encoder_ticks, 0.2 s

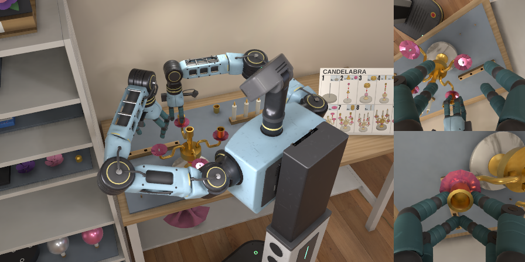R joints 103 5 -97 67 106 -89 -85, 509 25 216, -2 1 -100, -82 57 2, 23, tips 19 -18 130, 19 21 131, -19 5 126, -19 -5 126. L joints 125 62 -90 115 -61 104 93, 383 221 359, 6 -9 -99, 81 58 0, 65, tips 18 40 131, 19 -41 131, -19 -40 131, -19 40 131. Torso joints 646. Base. Camera -499 751 1285, 57 -47 -68, -65 -76 -3
3222,2104,939,2809,3251,1034,1086,23,19,-18,130,19,21,131,-19,5,126,-19,-5,126,3471,2753,1019,3353,1350,3229,3111,65,18,40,131,19,-41,131,-19,-40,131,-19,40,131,646,0,0,2048

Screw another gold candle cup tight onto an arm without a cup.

3229,2112,922,2802,3263,1041,1454,8,19,9,117,19,-19,107,-19,-18,110,-19,18,109,3471,2753,1019,3353,1350,3229,3111,65,19,41,131,19,-41,131,-19,-40,131,-19,40,131,646,0,0,2048
